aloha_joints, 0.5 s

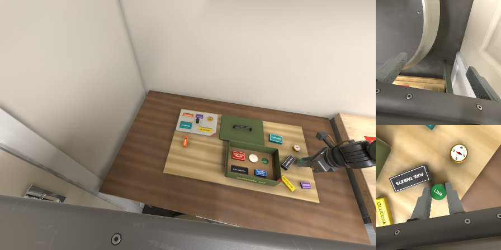R joints 70 69 -107 100 -37 -8 -106, 453 -442 851, 25 21 -94, 65 -76 0, 27. L joints -11 3 -12 21 0 -5 0, 72 274 425, 9 0 -100, 21 98 2, 110. Torso joints 834. Camera 122 8 1519, 57 7 -82, 12 -99 0
[-0.190, 0.056, -0.201, 0.373, -0.001, -0.085, -0.007, 1.00, 1.215, 1.208, -1.865, 1.752, -0.641, -0.144, -1.848, 0.24, 0.834]

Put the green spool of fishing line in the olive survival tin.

[-0.189, 0.056, -0.201, 0.371, -0.002, -0.085, -0.006, 1.00, 1.310, 1.244, -1.796, 1.971, -0.824, -0.303, -1.474, 0.23, 0.834]
